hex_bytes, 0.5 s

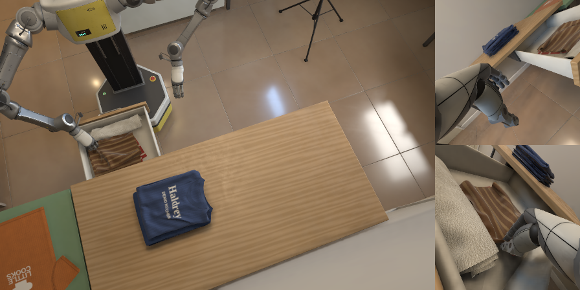R -710 1767 615, 5 100 -4, 76 -7 -65, 0, tips 17 42 135, 19 58 136, 7 48 71, -11 45 63. L -226 1627 906, 2 98 -17, -8 17 98, 79, tips 11 -3 134, 25 -99 135, 7 -99 135, -11 -99 131. Base. Camera 2459, 0 94 33, 100 0 0

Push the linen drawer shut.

7FB7F480982C801802E317F17927F87F08618058007EF8428017F88358008008008008008003BE800800800800800800800800800800800800800800800
